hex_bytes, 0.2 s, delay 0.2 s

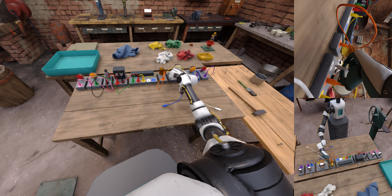R 243 523 692, 24 46 85, -96 -3 29, 2, tips 18 34 106, 18 57 108, 7 45 63, -10 43 55, -22 42 51. Base. Camera 1390, 2 78 63, 100 -3 0

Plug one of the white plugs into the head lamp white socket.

8267F9822800800800FFA800800800800800800800800800800800800800800800800800800
